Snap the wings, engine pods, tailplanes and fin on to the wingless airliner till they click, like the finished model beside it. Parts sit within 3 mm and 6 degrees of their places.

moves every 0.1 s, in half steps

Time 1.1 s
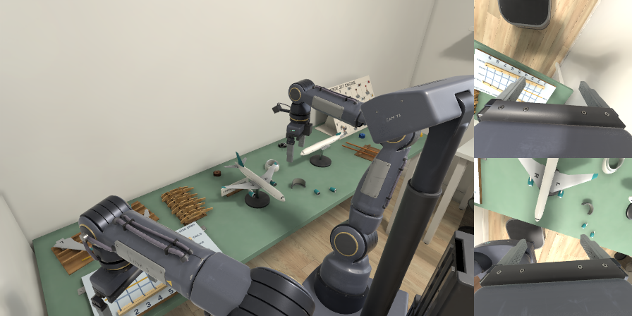C532 R554641481500600500550500587110e608591425 L444649344500600500450500413110e511592303

R502498498 L502498498
R502494498 L502494498
R502482498e500484500 L502482498e500484500
R502466498e500466500 L502466498e500466500
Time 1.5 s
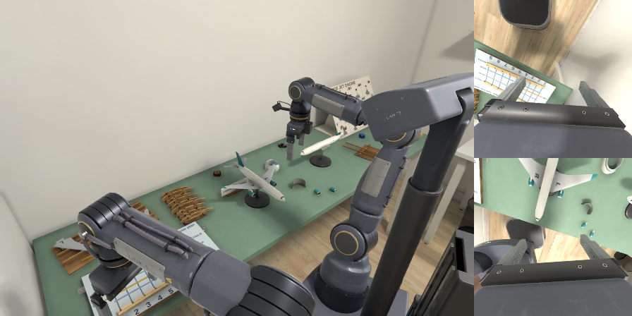C532 R554639481500600500550500587110e608590425 L444646344500600500450500413110e511591303

R502454498e500456500 L502454498e500456500
R502444498e500456502 L502444498e500456500
R502450500e500458502 L500450500e500458500
R502454500e498456500 L500454500e500456500
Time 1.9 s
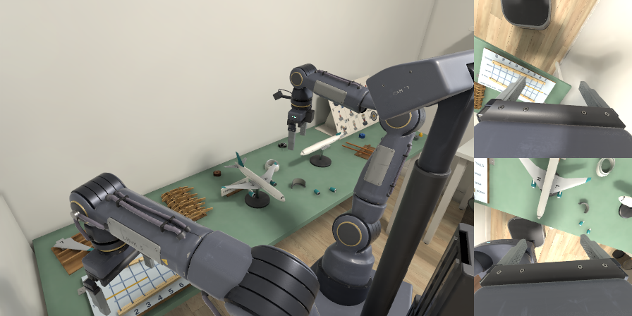C532 R554628481500600500550500587110e608580425 L444635344500600500450500413110e511581303

R502458498e500456500 L502458498e500456500
R500454498e500456500 L502454498e502456500
R502458498e500458500 L502458498e500458500
R502462498e500458498 L502462498e500458500
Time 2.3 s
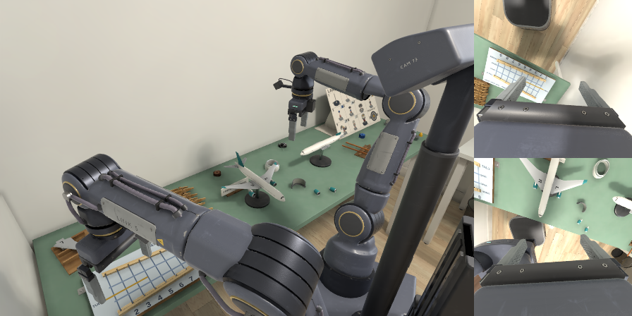C532 R554619481500600500550500587110e607571425 L444626344500600500450500413110e511572303

R502470498e502458498 L502470498e500458498
R502482498e502472498 L502482498e500472498
hold
hold
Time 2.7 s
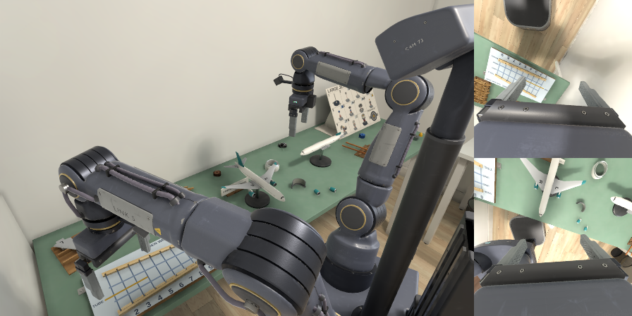C532 R554616481500600500550500587110e608565425 L444624344500600500450500413110e510566303

hold
hold
R492498497 L490502501500500498460
R480498494 L475508506498500496460
R463498492 L453518511495502491460
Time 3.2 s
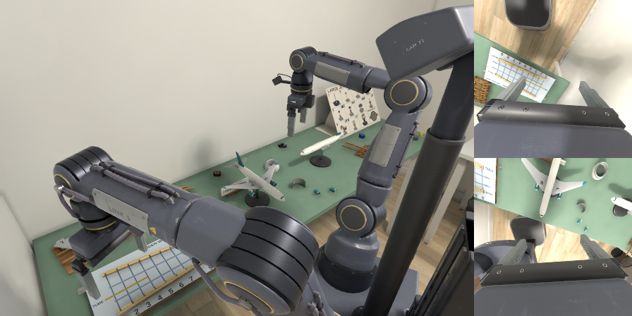C532 R552616481500600500550500587110e607565426 L442624345502600499450500413109e508567305

R449498489 L432526517493502489500
R439500488 L418538520491502487460
R443500488 L415548522489504485460
R457498492 L426566521491504485500
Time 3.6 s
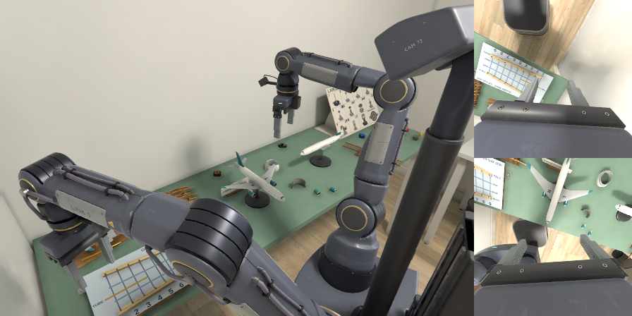C532 R540616479500600500550500587110e601566431 L425632349512599493448500414052e489576319

R473498493 L444578519491502487500
R488498495 L465582513493502489500
L479578508495502491500
L489558505496502496500
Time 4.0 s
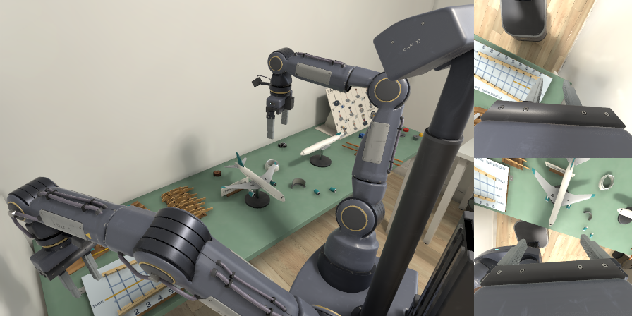C532 R536616478500600500550500587110e599566433 L416649353521597487447500415040e476588328

L496540504498500498500
L500518500
R502498498 L502506498500500500500
hold
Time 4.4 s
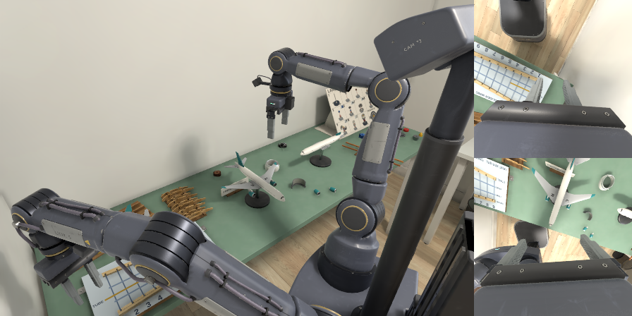C532 R536616478500600500550500587110e599566433 L415655353522597486447500415040e474590329

L502498500
hold
hold
R504498498 L502496498
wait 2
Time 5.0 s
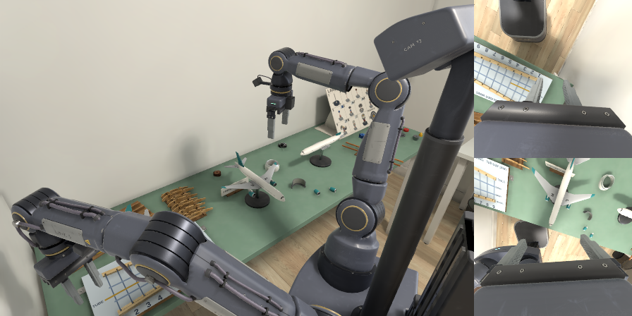C532 R536616478500600500550500587110e600566433 L415655353522597486447500415040e474590329

R502498498
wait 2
B503501497
B512503487
B525507472
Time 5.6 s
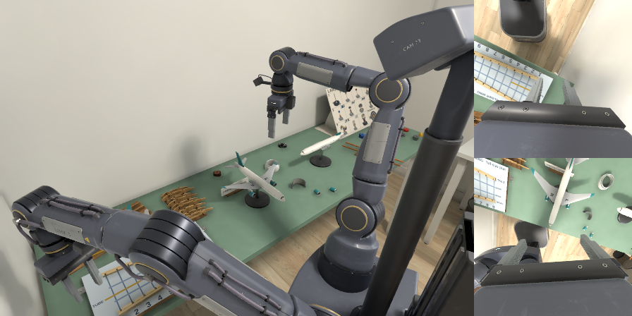C532 R537616479500600500551500586110e599566433 L414654356521597486445500416040e471590331

L498502502 B537510458
B548512447
B556513439
B561514433
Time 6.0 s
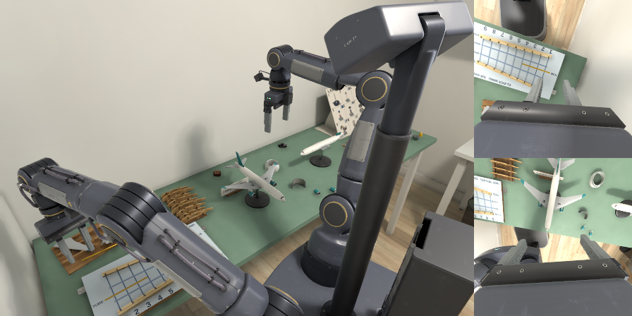C532 R536616489500600500563500578110e591566434 L397654386519597483434500425040e450590353

B562514432
B559513435
B554512440
B547511447
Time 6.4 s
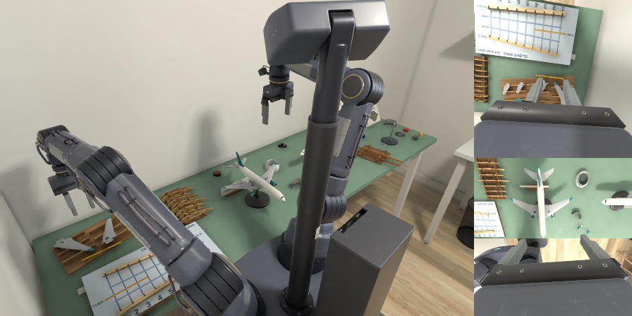C532 R538616503500600500577500564110e582566438 L381654428516597479420500439040e428590385

B535509460
B524506473
B511503488
hold
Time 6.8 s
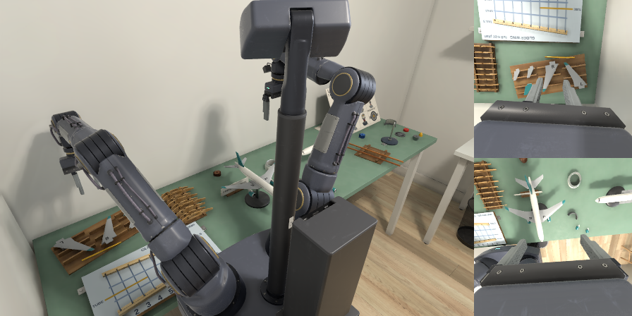C532 R540616509500600500582500557110e578566440 L377655448514597478415500447040e420590401

hold
hold
hold
hold
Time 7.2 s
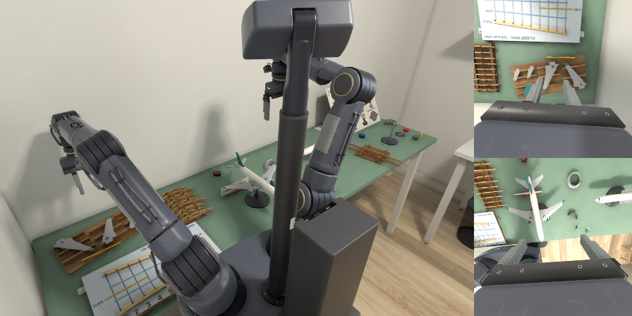C532 R540616509500600500582500557110e578566440 L378654448514597478416500446040e420590401

hold
hold
L500512502
L499528506
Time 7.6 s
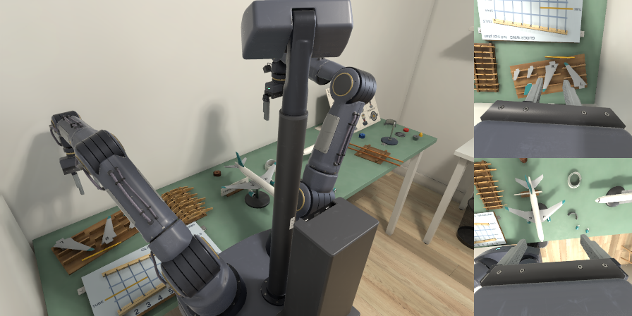C532 R540616509500600500582500557110e578566440 L377655448514597478416500446040e420591401

L499550510
L498570516
L498590520
L496602524500502500500
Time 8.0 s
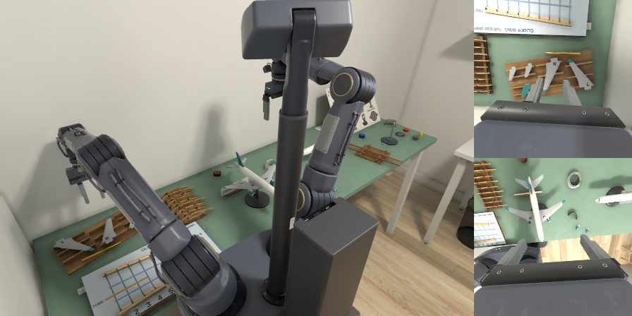C532 R540616509500600500582500557110e578566440 L377669451514597478416500446040e418596405

L495610526
L495608526
L496592522
L496578518
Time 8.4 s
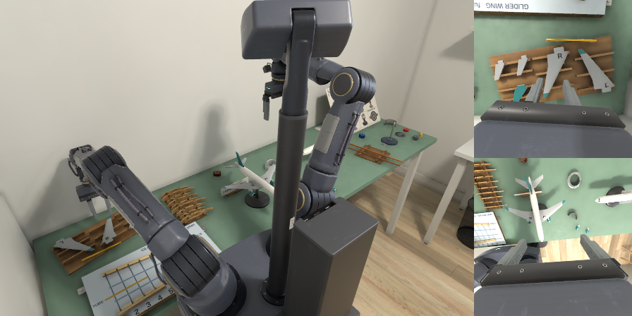C532 R540616509500600500582500557110e578566440 L376692457514596478415500447040e414609412

L499558514
L499538508
L500518504
hold
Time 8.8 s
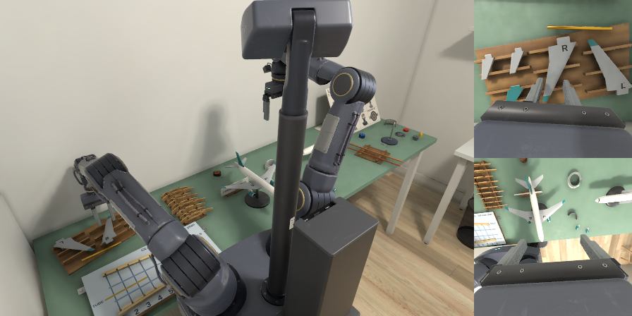C532 R540616509500600500582500557110e578566440 L375701459514597478415500447040e413615415

hold
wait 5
L502502498
L502504496
L502508496
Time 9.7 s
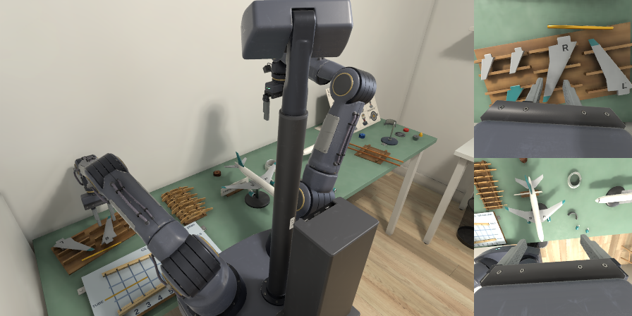C532 R540616509500600500582500557110e578566440 L376702459514597478415500447040e413615415

L502508496
L504510496500498500500
L502510496
L503510494
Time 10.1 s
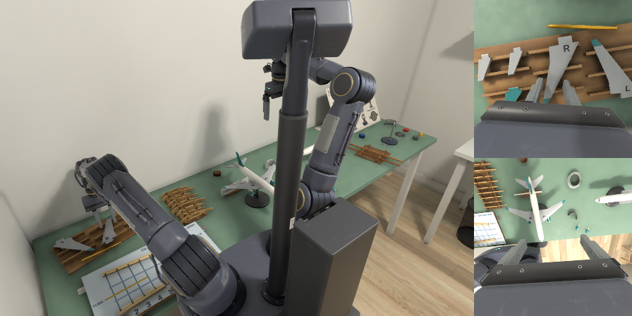C532 R540616509500600500582500557110e578566440 L376704459514597478416500446040e412616415

L503510494
L502510496
L502508496
L502506496
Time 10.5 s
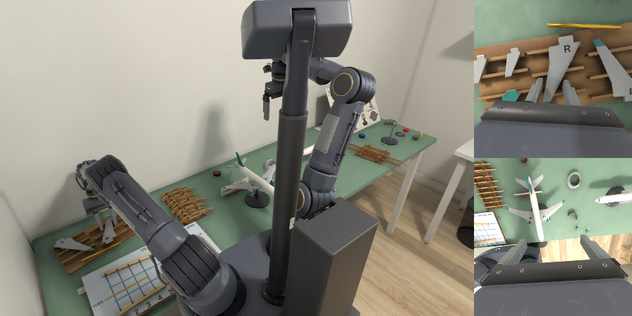C532 R540616509500600500582500557110e578566440 L376707458514597478416500446040e412616415

hold
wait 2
L502498498500500500483
hold
hold
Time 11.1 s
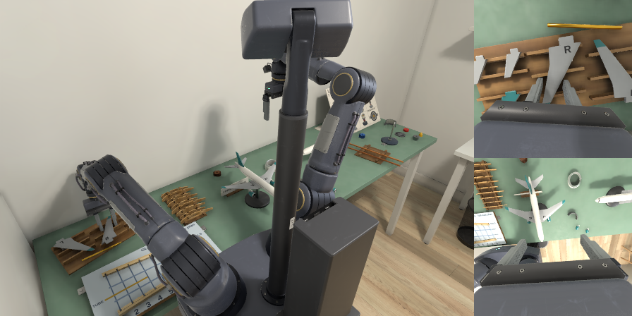C532 R540616509500600500582500557110e578566440 L377707458514597478416500446040e412616415

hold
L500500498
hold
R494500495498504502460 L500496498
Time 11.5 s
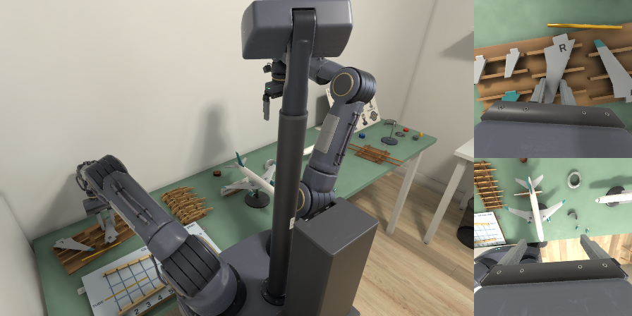C532 R540616509500600500582500557110e578566440 L376707458514597478416500446028e412616415

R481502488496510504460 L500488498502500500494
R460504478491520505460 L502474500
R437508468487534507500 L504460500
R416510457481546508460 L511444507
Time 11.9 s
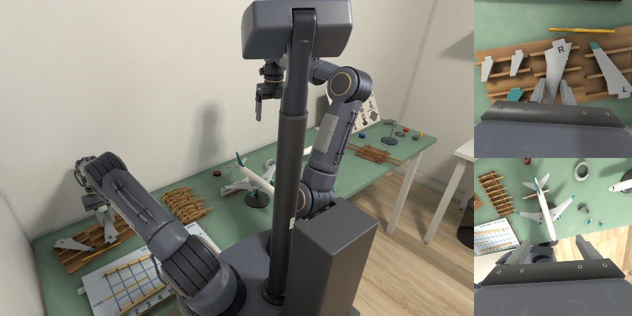C532 R530617504495600493591507540085e577566443 L377701458514597479416500446029e413613414

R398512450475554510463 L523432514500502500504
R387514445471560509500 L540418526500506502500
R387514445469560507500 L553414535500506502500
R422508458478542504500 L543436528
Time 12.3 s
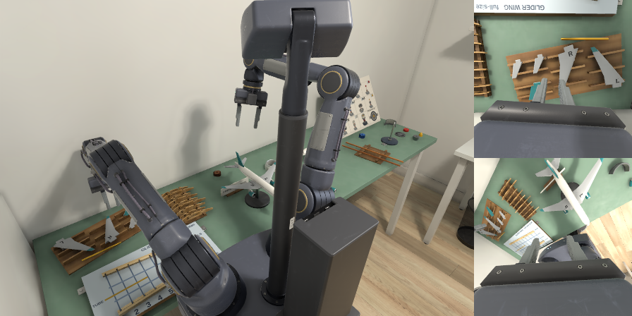C532 R507620493484596477599516497055e572567449 L385684465512597479414499449023e419604414

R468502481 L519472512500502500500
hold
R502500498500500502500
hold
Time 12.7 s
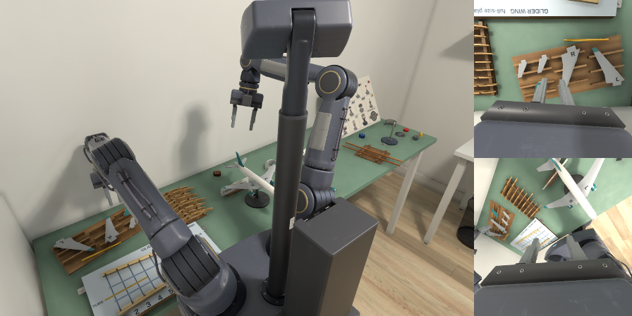C532 R505621492482595476598517494055e571567450 L386683465512597478414499450023e420603415

hold
hold
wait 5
L492506497504496502517
L480518496508494505500
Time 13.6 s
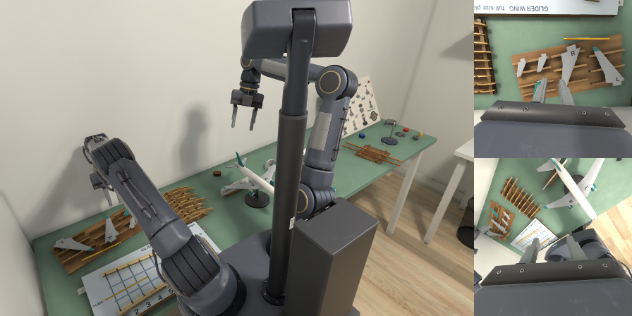C532 R505621492482595476598517494055e571567450 L385684465511597480414499448023e420603415

L469536491510488505500
L463552486506484503500
L466560481502484500500
L470560477496486498500
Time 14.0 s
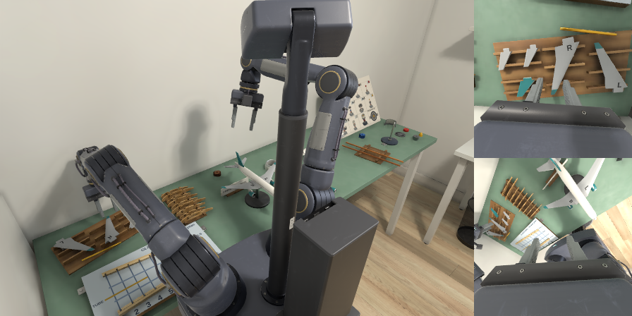C532 R505621492482595476598517494055e571567450 L378695462512598484420500439040e416608414

L480546478494490495500
L489530485493494493500
L497514492
hold
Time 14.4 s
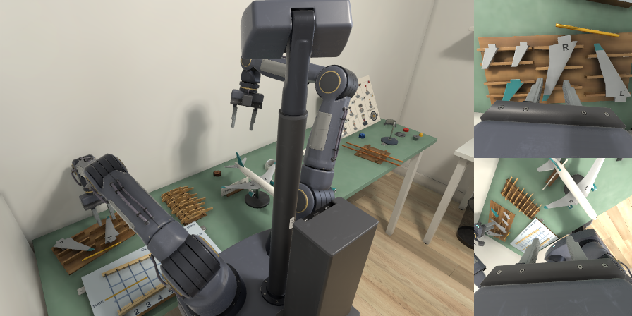C532 R505621492482595476598517494055e571567450 L375702460516597481423500436040e412615415

hold
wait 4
L502500498500500500497
L502500498500504500500
L504504496500508500500
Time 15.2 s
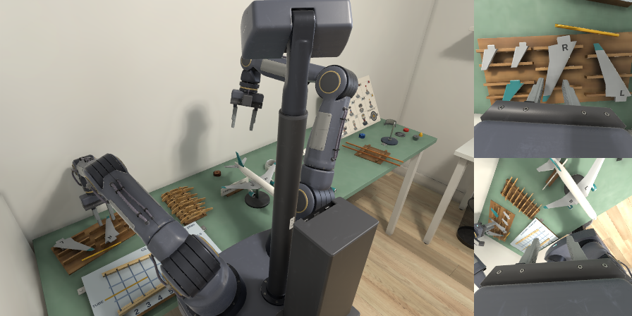C532 R505621492482595476598517494055e571567450 L375702460516597480422500438037e412615415

L504506496500512500500
L504506496500512500500
L504508496500512500500
L504508496500510500500
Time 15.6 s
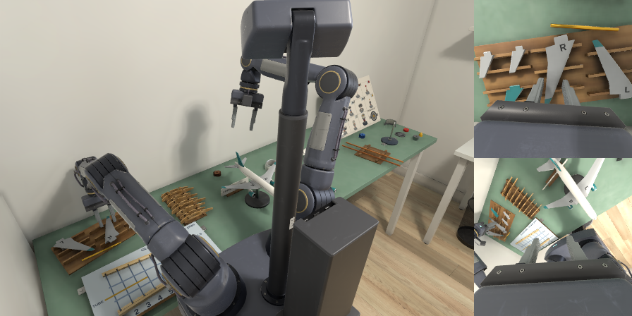C532 R505621492482595476598517494055e571567450 L376704459514597479417500445037e413615415

L504510496
L502510496
L502510496
L502508496
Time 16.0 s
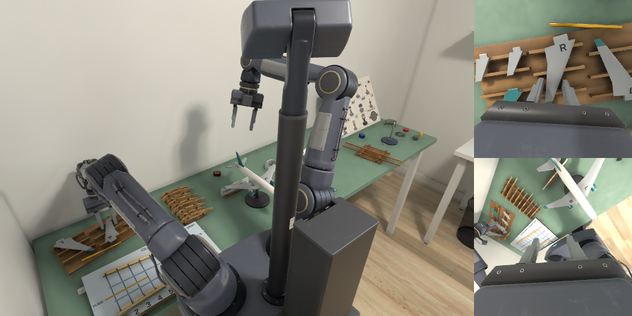C532 R505621492482595476598517494055e571567450 L377706459514597479416500446037e413616415

L502506496
L502504496
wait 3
L500498498500500500486
hold
hold
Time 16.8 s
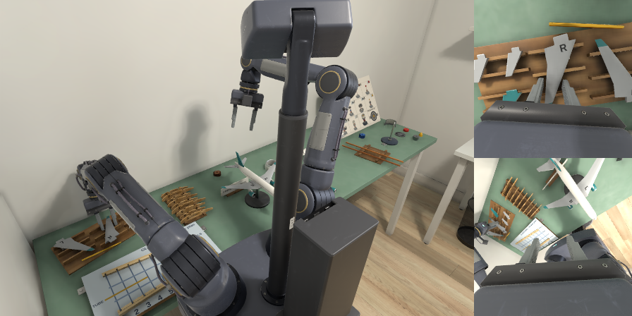C532 R505621492482595476598517494055e571567450 L377707459514597479416500446037e412616415

hold
hold
hold
R495500493498504502500 L502494498
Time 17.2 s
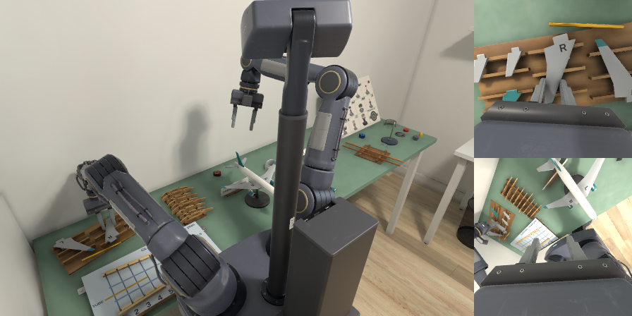C532 R505621492482595476598517494055e571567450 L377707459514597479416500446028e412616415

R483502488494510503500 L502488498500500500494
R464506478487520509500 L502476500
R441508468481532512500 L504462500
R422512456472542515500 L512446505500502500500
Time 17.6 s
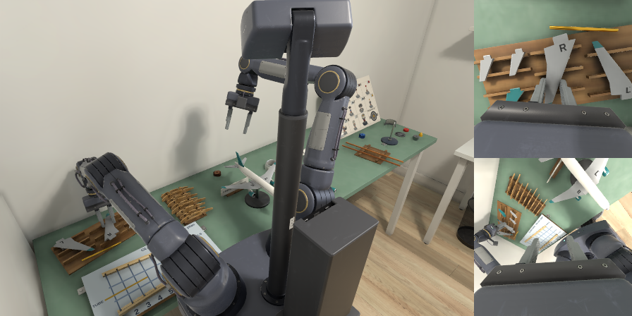C532 R498622488473592471595521478055e570567451 L377702459514597479416500446028e413613415

R407516447464548519500 L525432513500504500500
R403526446460550516500 L544424524502506502500
R408540451463546508500 L561420532502508502500
R416558453470542499500 L572418539502508502500
